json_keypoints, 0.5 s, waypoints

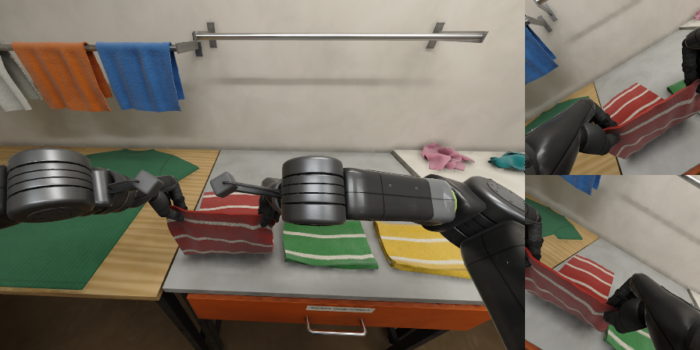R 426 -2 355, 7 19 -98, 100 0 7, 0, tips 15 36 125, 21 48 125, 4 47 125, -12 47 121, -28 85 110. L 432 185 355, 5 -20 -98, -99 9 -7, 0, tips 16 -42 124, 22 -52 126, 5 -49 126, -12 -47 121, -27 -49 110. Base. Head 0 30. Camera 146 1 682, 80 0 -60, 0 -100 0
{"right": {"points": [417.1, -25.5, 472.5, 415.6, -2.5, 354.3, 435.5, -2.4, 355.8], "thumb": [15.1, 35.5, 124.9], "index": [21.4, 48.3, 125.0], "middle": [3.8, 47.5, 125.2], "ring": [-12.4, 46.8, 121.4], "little": [-27.8, 85.5, 109.8]}, "left": {"points": [425.9, 209.2, 472.0, 422.5, 185.7, 353.9, 442.4, 183.9, 355.4], "thumb": [15.8, -41.8, 123.9], "index": [21.7, -52.4, 126.3], "middle": [4.9, -49.1, 125.9], "ring": [-12.5, -47.3, 121.2], "little": [-27.1, -49.1, 109.5]}, "base": [0.0, 0.0, 0.000], "head": [0.001, 0.520]}

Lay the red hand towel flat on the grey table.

{"right": {"points": [419.0, -23.8, 404.4, 404.7, -0.3, 287.2, 424.7, -0.1, 286.5], "thumb": [20.9, 76.2, 102.0], "index": [18.7, 26.3, 113.5], "middle": [5.4, 35.7, 118.9], "ring": [-12.5, 46.7, 121.2]}, "left": {"points": [421.2, 210.4, 403.9, 405.3, 187.1, 286.8, 425.2, 185.3, 286.2], "thumb": [20.9, -79.3, 101.4], "index": [18.6, -26.4, 113.4], "middle": [5.3, -36.4, 118.9], "ring": [-12.5, -47.7, 121.2]}}
